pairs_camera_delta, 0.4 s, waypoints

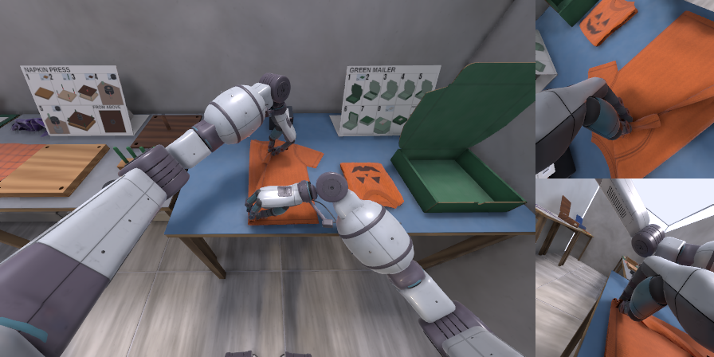R -41 118 579, -54 55 64, -84 -35 -41, 0, tips 19 46 153, 25 64 155, 6 62 153. L 26 -123 771, -43 54 72, -89 -38 -25, 0, tips 22 -47 154, 32 -64 155, 6 -62 155. Base. Head 0 50. Camera 1350, 0 -64 -77

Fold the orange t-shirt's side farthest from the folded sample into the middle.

R: position x=-5 y=-2 z=-3 grip=+42 thumb thumb_x=+3 thumb_y=-22 thumb_z=+1 index index_x=+5 index_y=+26 index_z=+0 middle middle_x=+0 middle_y=+23 middle_z=+1 | L: position x=-3 y=-2 z=-2 grip=+41 thumb thumb_x=+0 thumb_y=+24 thumb_z=-1 index index_x=-2 index_y=-25 index_z=-1 middle middle_x=-1 middle_y=-23 middle_z=+0 | base forward=+0 left=+0 turn_left=+0.0
